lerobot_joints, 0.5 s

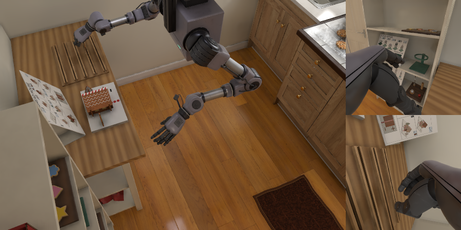R joints -4 46 96 30 -43 -28, 503 -571 181, 25 -51 -82, 89 45 -1, 22, tips 15 28 124, 22 65 125, 5 65 125, -11 40 66, -27 38 59. L joints -52 8 138 -35 -28 91, 297 300 244, 63 -29 -72, -63 -73 -25, 96, tips 15 12 123, 26 -105 124, 5 -106 125, -16 -106 122, -40 -102 103. Torso joints 713. Base. Camera 519 1028 1425, -22 -54 -81, -92 39 -1
{"right_j1.pos": -4.2, "right_j2.pos": 46.2, "right_j3.pos": 95.9, "right_j4.pos": 30.4, "right_j5.pos": -43.2, "right_j6.pos": -27.9, "right_grip.pos": 23, "right_thumb_x.pos": 14.5, "right_thumb_y.pos": 28.0, "right_thumb_z.pos": 124.1, "right_index_x.pos": 22.1, "right_index_y.pos": 65.3, "right_index_z.pos": 125.4, "right_middle_x.pos": 5.0, "right_middle_y.pos": 65.4, "right_middle_z.pos": 125.1, "right_ring_x.pos": -11.3, "right_ring_y.pos": 39.9, "right_ring_z.pos": 65.9, "right_little_x.pos": -27.1, "right_little_y.pos": 37.6, "right_little_z.pos": 59.4, "left_j1.pos": -52.0, "left_j2.pos": 8.1, "left_j3.pos": 137.9, "left_j4.pos": -35.2, "left_j5.pos": -28.0, "left_j6.pos": 90.5, "left_grip.pos": 100, "left_thumb_x.pos": 15.0, "left_thumb_y.pos": 12.0, "left_thumb_z.pos": 123.1, "left_index_x.pos": 25.9, "left_index_y.pos": -105.4, "left_index_z.pos": 124.4, "left_middle_x.pos": 5.0, "left_middle_y.pos": -106.2, "left_middle_z.pos": 125.3, "left_ring_x.pos": -16.1, "left_ring_y.pos": -106.4, "left_ring_z.pos": 121.7, "left_little_x.pos": -39.7, "left_little_y.pos": -102.1, "left_little_z.pos": 103.2, "t1.pos": 713.2, "forward.pos": 0.0, "left.pos": 0.0, "turn_left.pos": 0.0}

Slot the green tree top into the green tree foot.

{"right_j1.pos": 0.9, "right_j2.pos": 49.3, "right_j3.pos": 83.6, "right_j4.pos": 19.9, "right_j5.pos": -44.4, "right_j6.pos": -9.9, "right_grip.pos": 24, "right_thumb_x.pos": 14.6, "right_thumb_y.pos": 27.7, "right_thumb_z.pos": 124.1, "right_index_x.pos": 22.1, "right_index_y.pos": 66.3, "right_index_z.pos": 125.4, "right_middle_x.pos": 5.0, "right_middle_y.pos": 66.4, "right_middle_z.pos": 125.1, "right_ring_x.pos": -11.3, "right_ring_y.pos": 39.9, "right_ring_z.pos": 66.0, "right_little_x.pos": -27.2, "right_little_y.pos": 37.7, "right_little_z.pos": 58.8, "left_j1.pos": -52.0, "left_j2.pos": 8.0, "left_j3.pos": 137.9, "left_j4.pos": -35.3, "left_j5.pos": -28.0, "left_j6.pos": 90.5, "left_grip.pos": 100, "left_thumb_x.pos": 15.0, "left_thumb_y.pos": 11.9, "left_thumb_z.pos": 123.1, "left_index_x.pos": 25.9, "left_index_y.pos": -105.4, "left_index_z.pos": 124.4, "left_middle_x.pos": 5.0, "left_middle_y.pos": -106.2, "left_middle_z.pos": 125.3, "left_ring_x.pos": -16.1, "left_ring_y.pos": -106.4, "left_ring_z.pos": 121.7, "left_little_x.pos": -39.7, "left_little_y.pos": -102.0, "left_little_z.pos": 103.2, "t1.pos": 713.2, "forward.pos": 0.0, "left.pos": 0.1, "turn_left.pos": 0.0}
